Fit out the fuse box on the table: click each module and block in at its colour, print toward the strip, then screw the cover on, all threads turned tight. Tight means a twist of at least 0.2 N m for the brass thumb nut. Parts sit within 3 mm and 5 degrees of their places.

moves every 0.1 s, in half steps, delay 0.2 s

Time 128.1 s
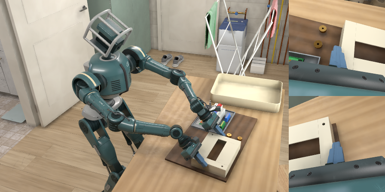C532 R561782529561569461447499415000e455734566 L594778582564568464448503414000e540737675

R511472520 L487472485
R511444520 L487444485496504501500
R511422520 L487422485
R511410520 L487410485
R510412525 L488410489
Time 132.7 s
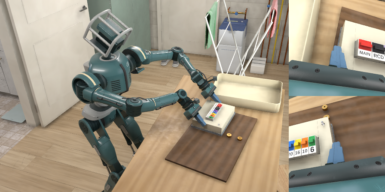C532 R572780608560569459447496416000e476732591 L604779661563568462449500414000e544734752

R490502498 L502502506
R488500489 L506498513
R484488480500498500500 L509480514
R475478476500498503540 L504454505
R448480468496494508500 L494422489
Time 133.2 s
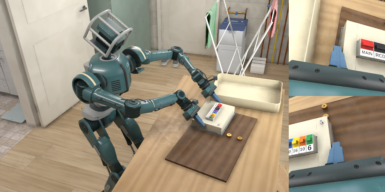C532 R570780606561569461448497414000e474732588 L605778662562568460447499415000e543733754

R420488457496490514500 L488400479
R399494443494486518500e432476414 L487412477
R387496438494484521500e415468409 L490438482
R380496436495482522500 L495470491
R377496435495482522500
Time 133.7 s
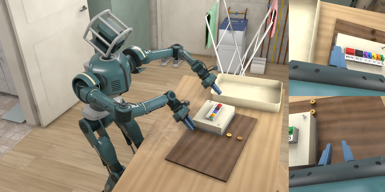C532 R551776596557573463456489411032e463727573 L603759659562567460447499415000e545728753

R379494434495482522500 L500500500
R379494434497482521500
R379496434497480521500e379476454
R379496434497480521500e371478463 Le500494500
R377494435497480521500e365482474
